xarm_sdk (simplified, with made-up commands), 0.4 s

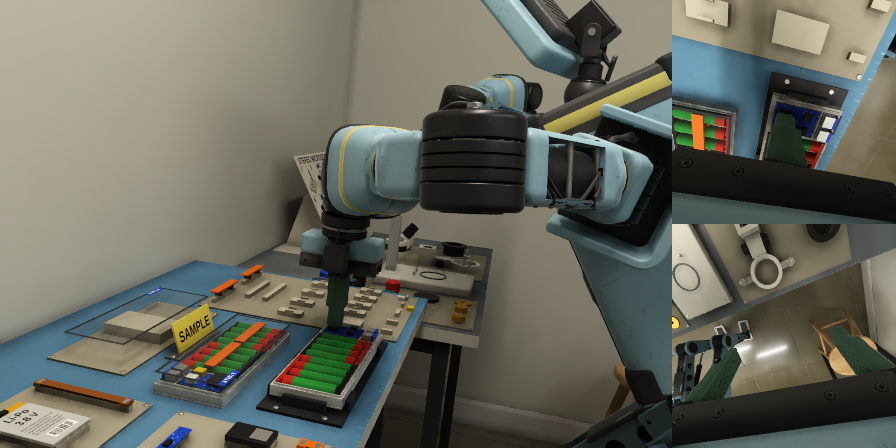R 303 -546 205, 0 0 -100, 0 -100 0, 110. L 406 341 42, 0 0 -100, -99 -14 -1, 0. Base. Camera 81 1151 341, 38 -91 -18, -91 -40 9
right.set_servo_cartesian([303.5, -546.3, 205.1, -180.0, 0.0, 0.0])
right.set_gripper_position(850)
left.set_servo_cartesian([406.0, 340.8, 42.5, -179.7, 0.1, -81.8])
left.set_gripper_position(0)
base.move(0.0, 0.0, 0.0)

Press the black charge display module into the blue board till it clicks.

right.set_servo_cartesian([304.8, -545.7, 204.9, -180.0, 0.0, 0.0])
left.set_servo_cartesian([406.1, 341.3, 34.5, -180.1, 0.2, -81.7])
left.set_gripper_position(1)
base.move(0.1, 0.0, 0.0)
